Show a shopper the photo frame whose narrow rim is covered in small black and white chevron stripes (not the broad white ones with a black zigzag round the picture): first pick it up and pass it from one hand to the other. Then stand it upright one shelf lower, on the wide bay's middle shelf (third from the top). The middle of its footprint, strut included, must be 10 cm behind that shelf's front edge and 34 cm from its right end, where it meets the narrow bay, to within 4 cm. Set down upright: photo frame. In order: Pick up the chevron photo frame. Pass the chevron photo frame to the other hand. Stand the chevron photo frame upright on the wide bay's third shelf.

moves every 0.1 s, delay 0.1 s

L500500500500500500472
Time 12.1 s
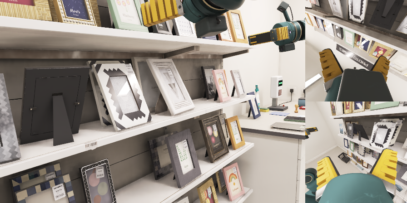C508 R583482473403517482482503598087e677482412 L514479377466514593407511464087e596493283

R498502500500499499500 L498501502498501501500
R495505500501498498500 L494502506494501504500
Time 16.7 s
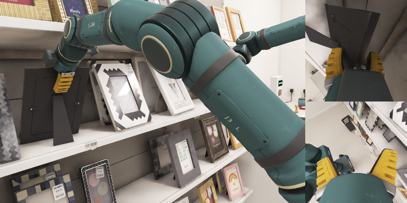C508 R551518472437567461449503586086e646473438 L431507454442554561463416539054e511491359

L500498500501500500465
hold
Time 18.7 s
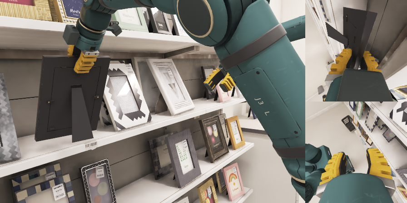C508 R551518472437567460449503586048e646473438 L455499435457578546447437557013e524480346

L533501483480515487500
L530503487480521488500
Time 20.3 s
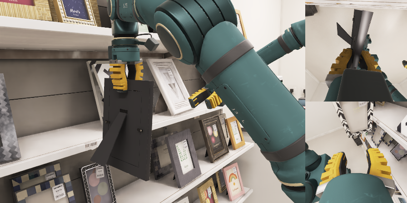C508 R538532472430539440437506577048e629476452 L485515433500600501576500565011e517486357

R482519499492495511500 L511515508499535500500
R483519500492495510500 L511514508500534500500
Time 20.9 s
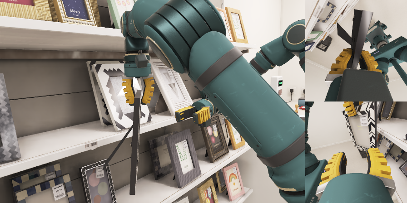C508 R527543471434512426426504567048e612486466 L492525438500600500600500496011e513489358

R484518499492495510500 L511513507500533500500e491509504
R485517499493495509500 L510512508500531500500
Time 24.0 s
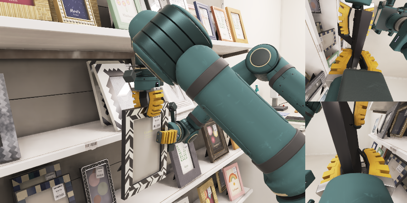C508 R501551451443486419419492558020e588501472 L497533443500600499579500438011e509493360

hold
hold
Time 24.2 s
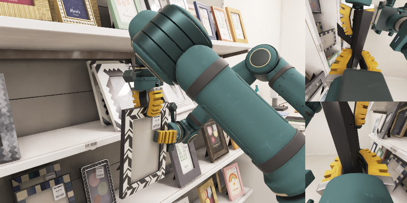C508 R500551451443485419419491558010e588501472 L497533443500600500579500438011e509493360

hold
hold
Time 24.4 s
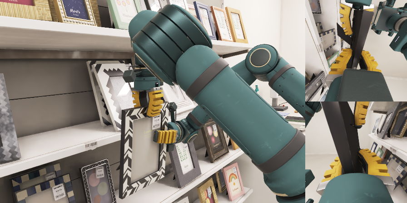C508 R501551451443486419419490558010e588501472 L497533443500600500579500438011e509493360

R499499499500500499500
hold
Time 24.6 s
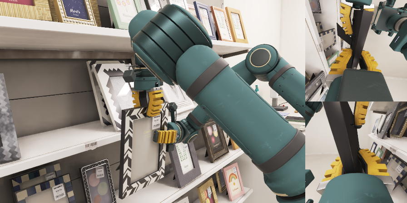C508 R501551452443485419419490558008e588501472 L497533443500600500579500439011e509493360

R499499498
hold
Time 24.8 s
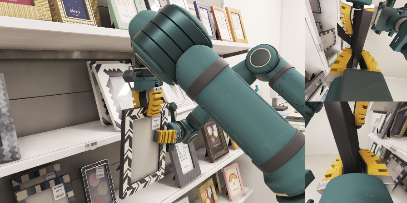C508 R501551452443485419419491558007e588501472 L497533443500600500579500439011e509493360

hold
L500498500500500500500
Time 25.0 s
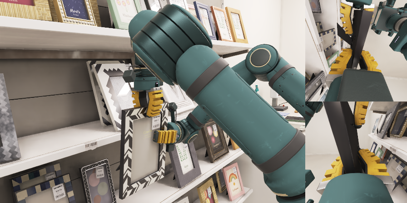C508 R501551452443485419419491558007e588501472 L497533443500600500579500439011e509493360

hold
hold
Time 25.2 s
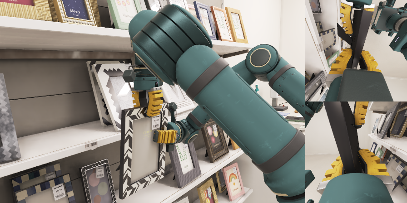C508 R500551452443485419419491558007e588501472 L496533443500600500579500439011e509493360

hold
L500498500
hold
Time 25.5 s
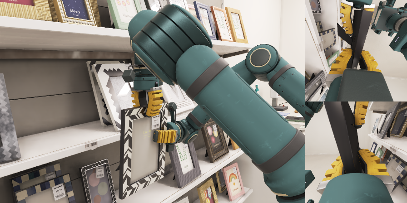C508 R500551451443485419419491558007e588501472 L496533442500600500579500439011e509493360

hold
hold
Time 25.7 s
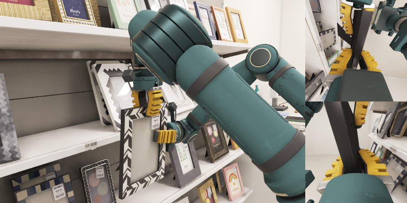C508 R500551451443485419419491558007e588501472 L496532442500600500579500439011e509493360

hold
L501500500500500500540
hold
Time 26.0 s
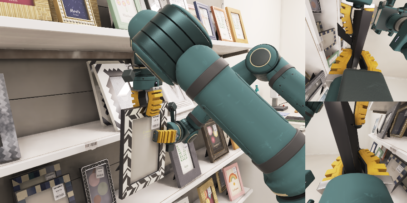C508 R500551451443486419419491558007e588501472 L496532442500600500579500439011e509493360

hold
hold
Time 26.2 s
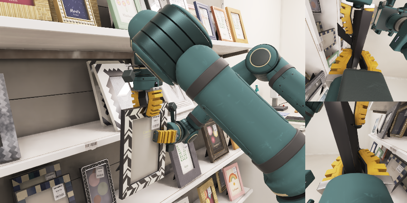C508 R500551451443486419419491558007e588501472 L496533442500600500579500439013e509493359

hold
hold
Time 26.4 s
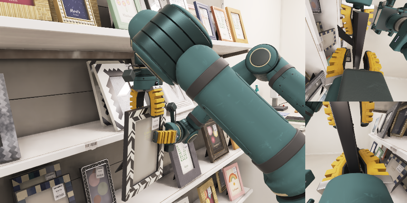C508 R500552451443486419419491558007e588501472 L496532442500600500579500439047e509493360

R500501500 L501500500
R500505500 L502500501500501500500
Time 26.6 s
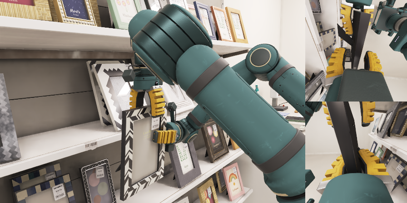C508 R500551451443487419419491558007e588501472 L496532442500600500579500439047e509493360

R501514500 L503498501
R501526501 L502496501501501500500
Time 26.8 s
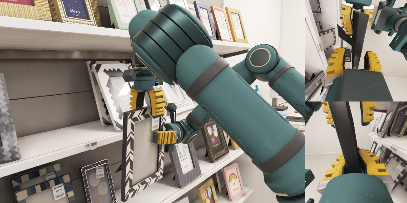C508 R500552451443487419419491558007e587502472 L497532443500600500579500438047e509493360

R504534505498502500500 L500494501502501501500
R509536511496505499500 L499493501504502501500
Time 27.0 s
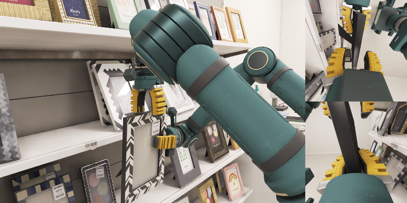C508 R500557451443487419419491558007e586504474 L497532443500600500578500438047e509493360

R516532521494508498500 L500494501507503503500
R523527530492512497500 L501496501510504504500
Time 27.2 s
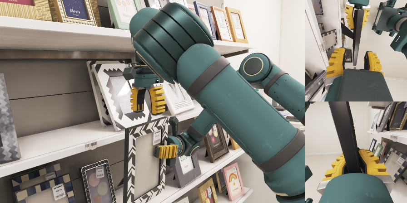C508 R502565453440485421421493561007e584509476 L497530443499600502577502437047e510493359

R528524536490514496500 L500498502512505505500
R530523538490515495500 L500498503514506505500
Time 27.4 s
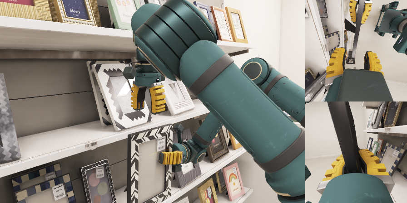C508 R506571459434483427426498567007e587512480 L497530443496600509576509435047e510491356

R530523539490515495500e518510515 L500499503514506505500
R530522539490516495500 L500498502514506505500
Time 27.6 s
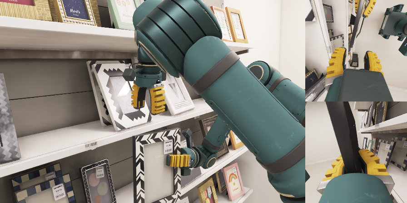C508 R512576467426481436434506575007e591514484 L497529444493598518572518433047e511490352

R529522538490516496500 L499498502513505505500
R529523538490515495500 L500498503513505504500
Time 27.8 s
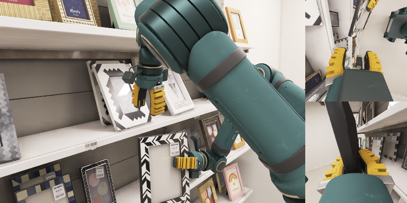C508 R518581476419480446443513581007e594516487 L497529445490595528569527432047e512488347

R529524539489515495500 L500498503514506504500
R529523539489515496500 L500498502514506505500
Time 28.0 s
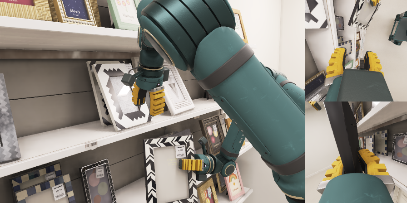C508 R524586484412480456453521586007e599519490 L497529445488592537565535433047e513487343

R528522537490515496500 L500498502513505505500
R527520536491514496500 L500498502512505505500e502500484
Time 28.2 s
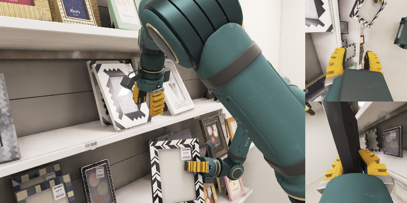C508 R530591492408480468463529588007e602522493 L497528446487588547561544434047e514486339

R522516528493511497500 L500498502510504504500
R515511519495508498500 L499500501507503502500
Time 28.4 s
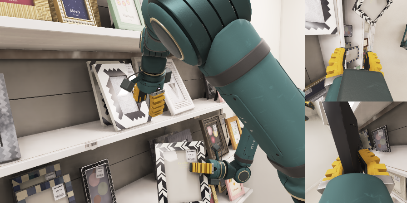C508 R535595499404481478473536589007e606525495 L497528446486583554557552436047e515486336

R507505509497504499500 L500499501504502501500
L500500500
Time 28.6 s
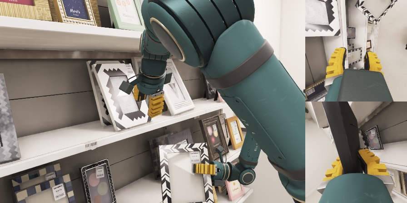C508 R539598504403483485479540589007e608526496 L497528447485579559554556438047e515486334

hold
hold
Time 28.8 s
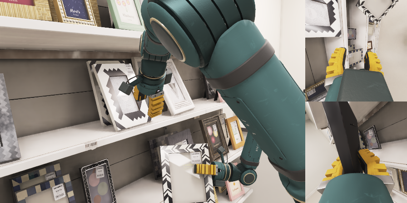C508 R539599505402483487481541589007e609527496 L497528447485579560553557438047e515486334

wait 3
R499497500
hold
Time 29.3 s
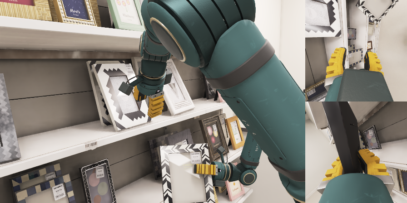C508 R539599505402483486481541589007e609526496 L497528447485579560553557438047e515486334

hold
hold
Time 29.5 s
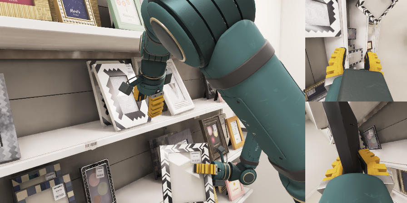C508 R539598505402483486481541589007e609526496 L496528447485579560553557438047e515486334

R497500502
R492500507e493503500
